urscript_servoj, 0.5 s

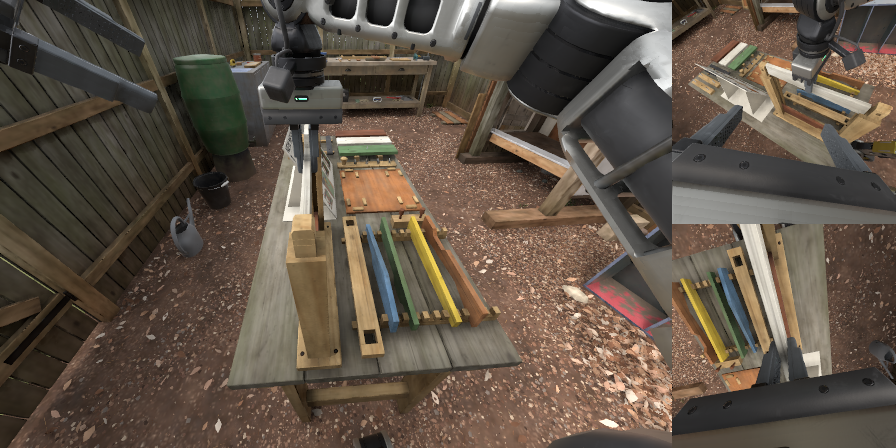R joints 113 14 -94 73 -70 97 -113, 484 -40 339, 1 1 -100, 12 99 1, 11. L joints 79 38 -24 104 -89 98 -21, 460 141 484, 43 -66 -61, -90 -28 -33, 110. Torso joints 396. Base. Head -11 41. Camera 123 -17 517, 74 -15 -66, -20 -98 0
servoj([1.9638, 0.2528, -1.6378, 1.2776, -1.2176, 1.6974, -1.9807]) # right
rq_move(229) # right
servoj([1.3814, 0.6579, -0.4115, 1.8066, -1.5619, 1.7110, -0.3722]) # left
rq_move(0) # left
set_torso([0.396])
set_base([0.000, 0.000, 0.0000])
set_head([-0.2003, 0.7207])

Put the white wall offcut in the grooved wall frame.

servoj([1.9347, 0.2703, -1.6782, 1.3339, -1.2323, 1.6315, -1.9582]) # right
rq_move(254) # right
servoj([1.3814, 0.6581, -0.4113, 1.8058, -1.5617, 1.7111, -0.3730]) # left
set_base([0.000, 0.000, -0.0005])
